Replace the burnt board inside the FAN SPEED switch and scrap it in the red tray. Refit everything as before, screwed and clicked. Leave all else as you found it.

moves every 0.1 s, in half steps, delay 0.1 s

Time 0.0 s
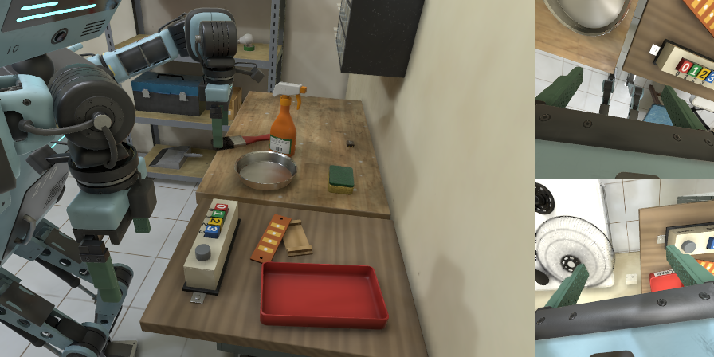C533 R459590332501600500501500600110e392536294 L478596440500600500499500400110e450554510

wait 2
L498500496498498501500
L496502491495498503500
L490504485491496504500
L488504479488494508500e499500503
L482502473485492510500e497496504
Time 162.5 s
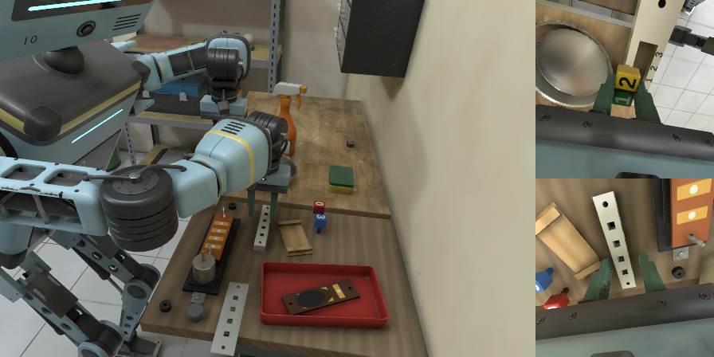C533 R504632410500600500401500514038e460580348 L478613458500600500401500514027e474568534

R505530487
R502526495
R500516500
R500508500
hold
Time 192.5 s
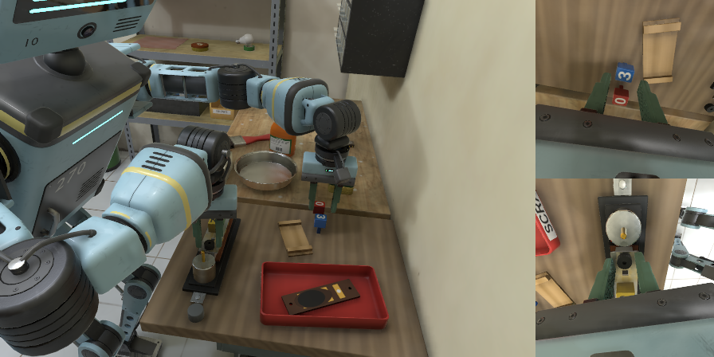C533 R478627380500600500404500472029e443582311 L539624408500600500401500514039e487574464

R500498500500392500500
R500500500502392499500
R500500500500392500500e499498498
R500500500500392500500
R500500500501392502500
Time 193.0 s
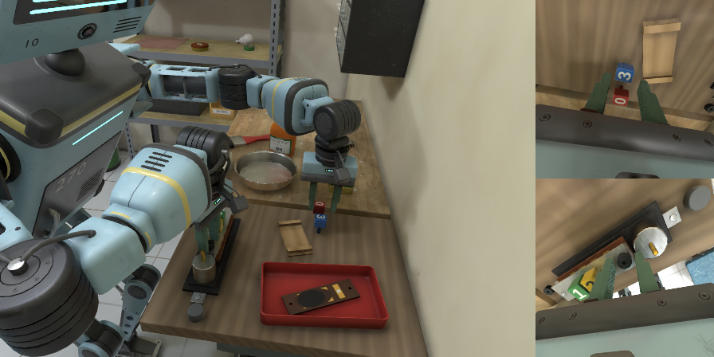C533 R478626380500600500474500403029e443582311 L539624408500600500401500514039e487574464

R502500499501392502500e500498500
R502500499500392500500
R500500500500392500500
R498500501500392500500
R500500500502416499500e500498500
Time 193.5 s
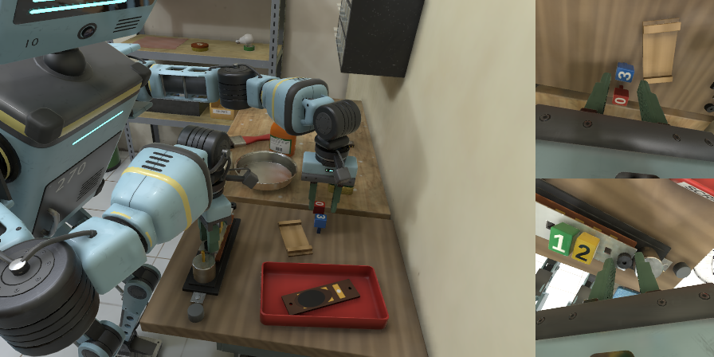C533 R478626380500600499569499428029e443582312 L539624408500600500401500514039e487574464

R500500500501460502500
R500500500500490500500
hold
R500500500500500500487
hold
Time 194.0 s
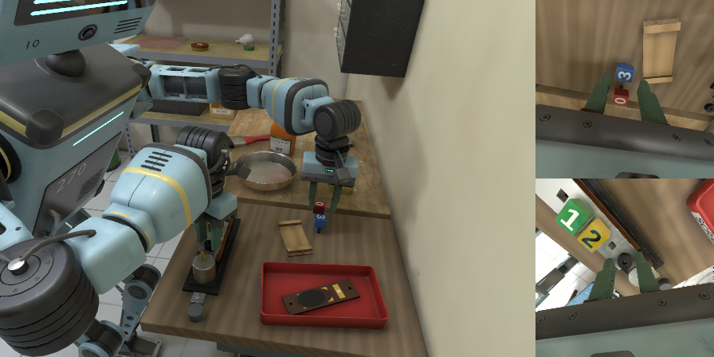C533 R478626380501600500581499441026e443582311 L539624408500600500401500514039e487574464

hold
hold
R500500500500524500500
R500500500500568500500
R500500500500598500500
R500500500500608500500e501496502
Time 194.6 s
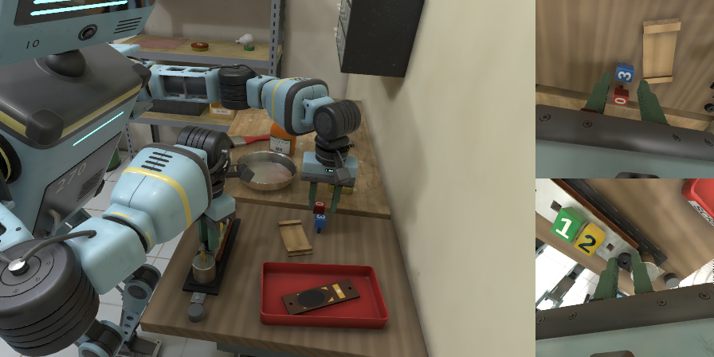C533 R478626380500600500565500424020e443582311 L539624408500600500401500514039e487574464

R500500500500608500500
R500500500499608498500
R500500500497608499500e500496500
R500500500498608501500
R500500500498608501500
